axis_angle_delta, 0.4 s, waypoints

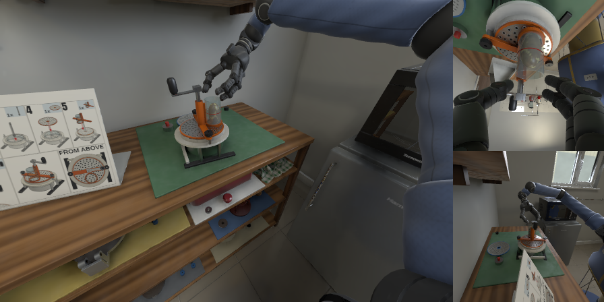R 691 -87 235, -46 66 -60, -82 -57 0, 57, tips 0 -40 177, 15 40 178, -15 39 178. Base. Camera 141 -22 387, 78 -15 -61, -20 -98 0

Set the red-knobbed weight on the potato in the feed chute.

position: 0.3 -0.4 2.1; rotation: -0.24 -0.97 -0.04 0.1; gripper: 5.9; thumb: 0.0 -0.1 0.0; index: 0.0 0.0 0.0; middle: 0.0 0.0 0.0
base: 0.0 0.0 0.0
